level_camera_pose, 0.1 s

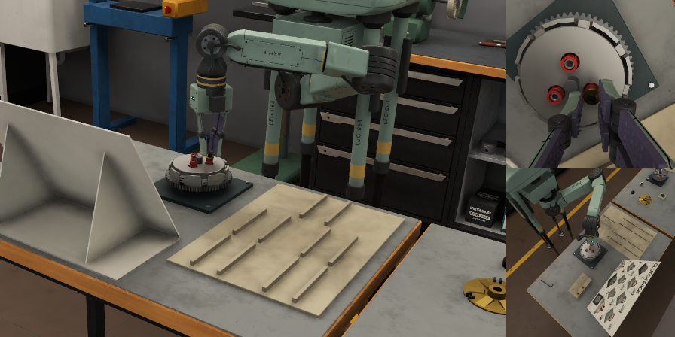R -71 553 1452, 0 100 0, 90 0 43, 16. Base. Camera 655, 2 38 92, 100 -5 0
R482638613500600500590500543016 B500500500

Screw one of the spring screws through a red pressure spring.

R483638613500600500556500583016
